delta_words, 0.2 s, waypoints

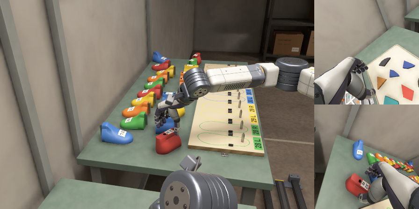R 26 513 831, 0 100 0, -72 0 69, 63, tips 14 8 125, 21 86 126, 4 86 125, -12 87 122, -27 88 109. L -55 449 280, 0 100 0, 98 0 -22, 63, tips 15 -8 124, 21 -86 126, 4 -86 125, -12 -87 122, -28 -89 109. Base. Camera 585, -1 45 89, 100 2 0

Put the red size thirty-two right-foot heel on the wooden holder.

R left 1 down 9 close 14t501510500i500489500m500488500r500488500l500487500 L right 0 tipaway 0t500500500i500500500m500500500r500500500l500500500
